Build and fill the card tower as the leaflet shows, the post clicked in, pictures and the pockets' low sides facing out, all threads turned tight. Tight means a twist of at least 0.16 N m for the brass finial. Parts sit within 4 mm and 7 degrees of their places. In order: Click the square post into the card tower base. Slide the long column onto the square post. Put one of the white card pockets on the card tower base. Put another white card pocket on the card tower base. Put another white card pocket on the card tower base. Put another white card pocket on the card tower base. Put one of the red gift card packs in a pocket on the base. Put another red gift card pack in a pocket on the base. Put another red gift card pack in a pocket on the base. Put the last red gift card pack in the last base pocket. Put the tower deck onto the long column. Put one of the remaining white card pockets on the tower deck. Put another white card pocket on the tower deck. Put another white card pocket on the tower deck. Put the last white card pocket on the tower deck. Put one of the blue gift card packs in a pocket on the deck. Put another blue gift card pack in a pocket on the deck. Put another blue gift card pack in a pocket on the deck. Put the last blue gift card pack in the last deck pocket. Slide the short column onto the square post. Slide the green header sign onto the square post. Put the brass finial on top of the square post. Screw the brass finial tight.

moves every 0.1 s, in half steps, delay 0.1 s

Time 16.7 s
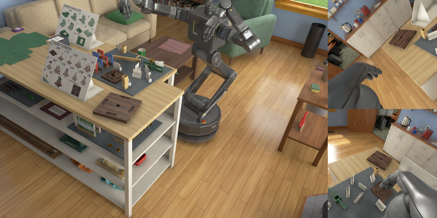C536 R456695790530595494480500402071t515503624i524587626m506591625r490540566l479539560e485701859 L588691710500600500567500574096t515512623i521394624m504394625r487393622l472396602e661697706

R484618517t500511500i500490500m500488500e495568550 L591566489500472500500
R484618517t500509500i500495500m500495500e500564548 L592564487501472498500
R482618516t500502500i500497500m500495500 L590564486501474498500
R482618516t500503500 L583562487501476498500
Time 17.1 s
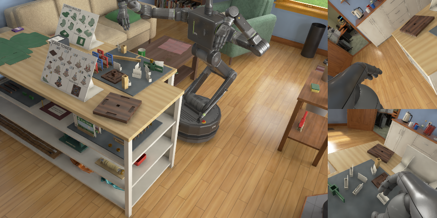C536 R452721793530595494480500402040t515519624i523573626m506575625r490540566l479539560e484716869 L608706707499600500550500587096t515512623i521394624m504394625r487393622l472396602e680707713

R482616516i500497499 L575556490500476500500
R483616518t501511498i500493499m500494499r500501498l500500498 L559544492500480500500
R482618516t500502500i500499500m500499500r500501500l501500500 L543532493500486500500
R482618516t500498500i500502500 L521518497
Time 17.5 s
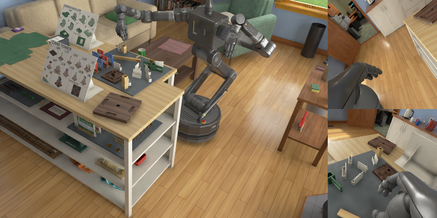C536 R449741795530595494480500402035t515521624i524571625m506572625r490540566l479539560e485728875 L622716705500600500536500593096t515512623i521394624m504394625r487393622l472396602e697714725

R483616514r500500501l500500501
R484610515i500502500e511534514
R485594513
R489572510
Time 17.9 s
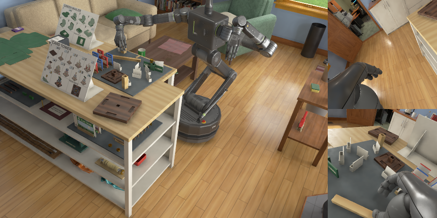C536 R445766799531595494480500402035t515522624i524572625m506571625r490541566l479539560e487737878 L626719705500600500533500595096t515512623i521394624m504394625r487393622l472396602e700715728

R493550506
R497526503
R497512501
hold
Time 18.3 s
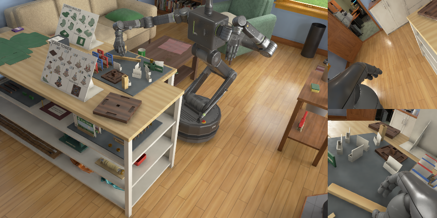C536 R443777800531595494480500402035t515521624i524572625m506571625r490541566l479539560e488740878 L626718704500600500533500595096t515512623i521394624m504394625r487393622l472396602e699715728

hold
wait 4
R498502499 L499504502
hold
hold
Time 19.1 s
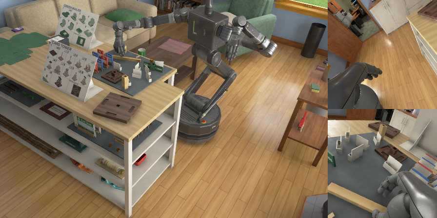C536 R443777800530595494480500402035t515521624i524572625m506571625r490541566l479539560e488740878 L626718704500600500533500595096t515512623i521394624m504394625r487393622l472396602e699715728

hold
hold
Re504514495
R500500500e508528486
Re513538477
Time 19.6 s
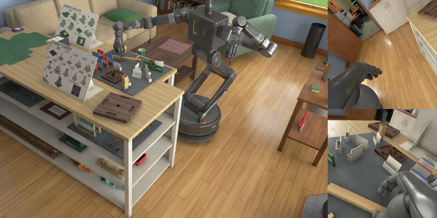C536 R443777800530595493480500402035t515521624i524572625m506571625r490541566l479539560e488741877 L626719705500600500533500595096t515512623i521394624m504394625r487393622l472396602e700715728

Re514536474
Re514536469
Re516536465
Re515534463
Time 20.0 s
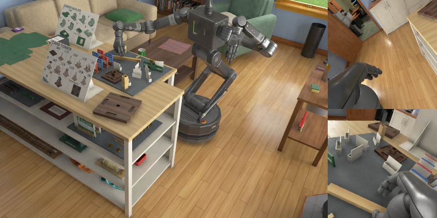C536 R443777800530595493480499402035t515521624i524572625m506571625r490541566l479539560e491748872 L626719705500600500533500595096t515512623i521394624m504394625r487393622l472396602e700715728

Re516530461
Re515526458
Re516522455
Re515520452
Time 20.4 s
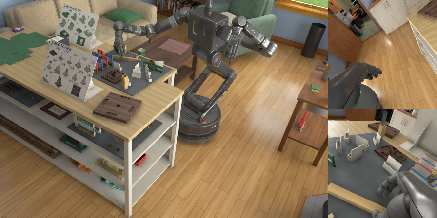C536 R443777800530595493480499402035t515521624i524572625m506571625r490541566l479539560e494754864 L626719705500600500533500595096t515512623i521394624m504394625r487393622l472396602e699715728

Re516516450
Re515512454
hold
hold
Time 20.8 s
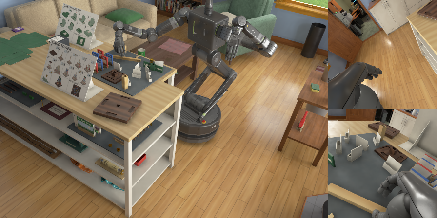C536 R443777800531595493480499402035t515521624i524572625m506571625r490541566l479539560e497758855 L626719705500600500533500595096t515512623i521394624m504394625r487393622l472396602e699715728

R499502502
hold
hold
R497512505
R493522510500502500500
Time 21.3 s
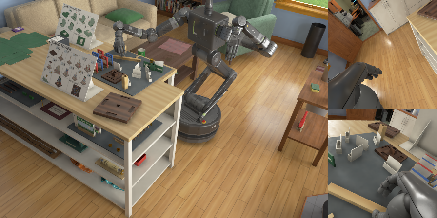C536 R443777800530595494480500402035t515521624i524572625m506571625r490541566l479539560e497758854 L626719705500600500533500595096t515512623i521394624m504394625r487393622l472396602e699715728

R493534510
R495540506
R498538504
R499528502
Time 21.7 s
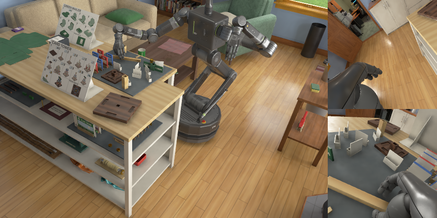C536 R442784802530595493479500402035t515521624i524572625m506571625r490541566l479539560e498759855 L626719705500600500533500595096t515512623i521394624m504394625r487393622l472396602e699715728

R502516501
hold
R500506500502500501500m500501500
Rt500503500i500498500m500498500 L500502500
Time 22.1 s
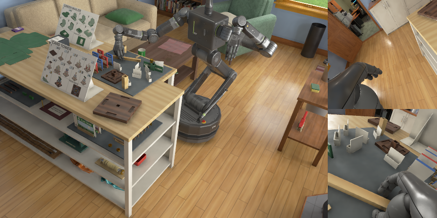C536 R442786802530595493479499402035t515521624i524572625m506571625r490541566l479539560e498760855 L626719705500600500533500595096t515512623i521394624m504394625r487393622l472396602e699715728

Rt500505500i500496500m500496500
Ri500496500
Rt500504500i500496500m500496500
Rt500503500i500496500m500496500
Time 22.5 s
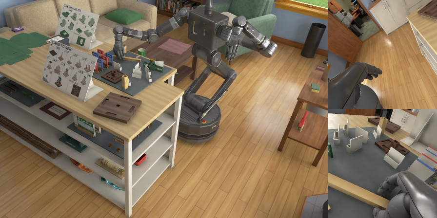C536 R442786801530595494479500402027t515526624i524568625m506568625r490541566l479539560e498760855 L626719704500600500533500595096t515512623i521394624m504394625r487393622l472396602e700715728

Rt500503500i500496500
Rt499503500i500496500m500496500
Rt499503500i500496500m500496501
Rt500503500i500496500
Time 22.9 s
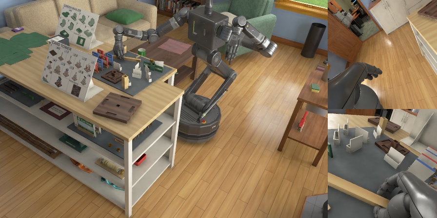C536 R442786801530595494479500402019t515529624i524563625m506564625r490541566l479539560e498760855 L626719704500600500533500595096t515512623i521394624m504394625r487393622l472396602e700715728

Rt500499500i500501500m500496501
Ri500501500m500495500
Rt500503500i500498500m500499500
Rt501509498i499495499m500499499r500500499l500500499
Rt501514496i499493498m499497498r500500497l501500497
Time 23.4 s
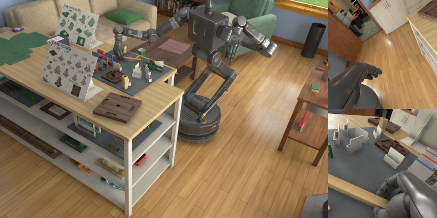C536 R442786801530595493479500402019t515528625i524563626m507561626r490541566l479539560e498760855 L626719704500600500533500595096t515512623i521394624m504394625r487393622l472396602e700715728

Rt501514496i499494498m499495498
Ri499493498r500500497l501501497
Rm500494498r500500497l501500497
Rl500500498
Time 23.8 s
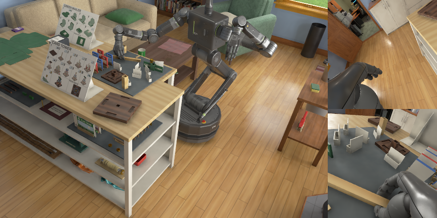C536 R442786801530595494479500402016t515531624i524561625m506562625r490541563l479539557e498760855 L626719705500600500533500595096t515512623i521394624m504394625r487393622l472396602e699715728

Rr500500497l500500498
hold
Rr500500497l500501498
hold
R501498503
R501482503r499501498l500501499
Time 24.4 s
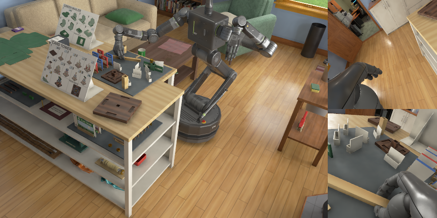C536 R442786802530595494479500402015t515531624i523561625m507562625r491540558l479540552e498760855 L626719705500600500533500595096t515512623i521394624m504394625r487393622l472396602e699715728

R499460502t501511497i499495498m499496498
R500436500t501509498m499497499l500501499
R500424500r500502499
R500420500t501510498m500496499
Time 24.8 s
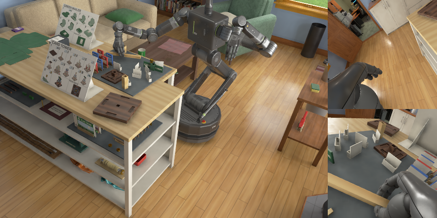C536 R442777802530595494479500402016t515531624i523561625m506562625r490541556l478542551e497758855 L626719705500600500533500595096t515512623i521394624m504394625r487393622l472396602e699715728

R500432500t501512497i500494499m500495498
R500448500t501513496i500493498m500494498e491476487
R500470500i499493498
R500486500
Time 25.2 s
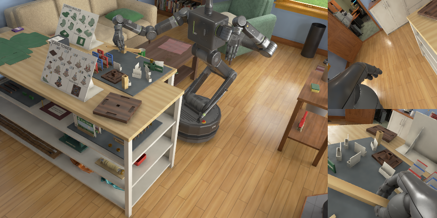C536 R442764802530595494479500402015t515531624i524561625m506562625r490543556l478542551e494753853 L626719705500600500533500594096t515512623i521394624m504394625r487393622l472396602e699715728

Rt502512496
hold
hold
B500502499
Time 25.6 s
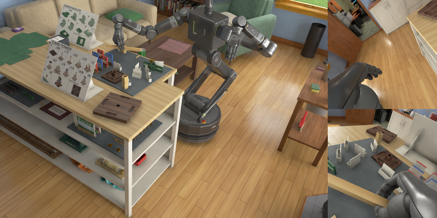C536 R442763802530595494479500402015t515531624i524561625m506562625r490543556l478542551e494752853 L626719705500600500533500594096t515512623i521394624m504394625r487393622l472396602e700715728

B501511494
B503523487
B505536479
R505500494 B506546474
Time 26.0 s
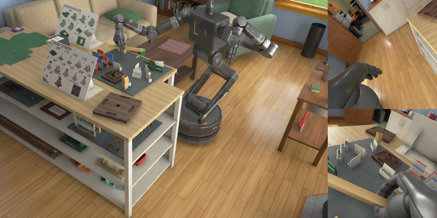C536 R444763801530595493477500403015t515531624i524561625m506562625r490543556l478542551e497752851 L626718700500600500535500594096t515512623i521394624m504394625r487393622l472396602e700715723

B507554470
B508558467
B509562464
B509562464
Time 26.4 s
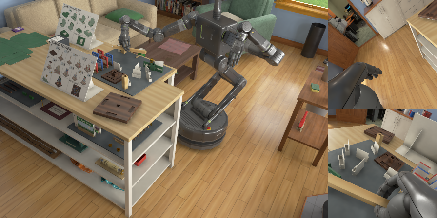C536 R455763796529595490468500405015t515531624i524561625m506562625r490543556l478542551e510752842 L627719679500600500543500590096t515512623i521394624m504394625r487393622l472396602e702715698

B508559466
B507552470
B506545473
B505535479
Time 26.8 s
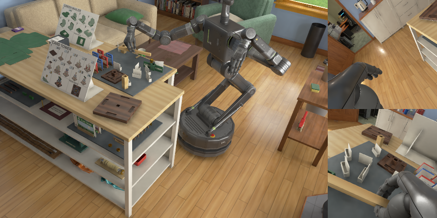C536 R465763790528595488459500409015t515531624i524561625m506562625r490543556l478542551e524752831 L625719657500600500552500586096t515512623i521394624m504394625r487393622l472396602e702715668

B503524486
B502512494
B502506498
B504510498
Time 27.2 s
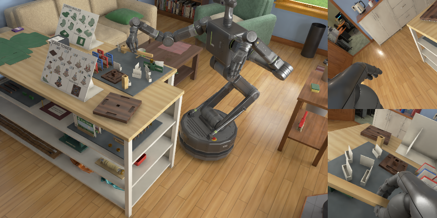C536 R468763788528595487456500410015t515531624i524561625m506562625r490543556l478542551e531752825 L623719649500600501555500584096t515512623i521394624m504394625r487393622l472396602e700715655

B507521494
B511531492
B515541490
B518548489
